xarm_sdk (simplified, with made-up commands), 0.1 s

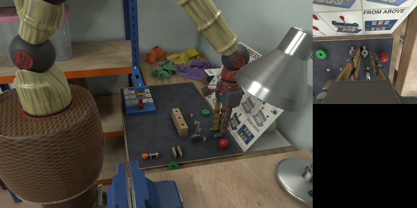R 648 -108 14, 0 0 -100, 4 -100 0, 29. Camera 309 -720 551, 13 83 -55, 99 -15 0
arm.set_servo_cartesian([648.0, -108.0, 13.8, 179.7, 0.1, 2.3])
arm.set_gripper_position(187)

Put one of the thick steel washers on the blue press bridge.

arm.set_servo_cartesian([648.0, -107.8, 11.2, 179.7, 0.1, 2.5])
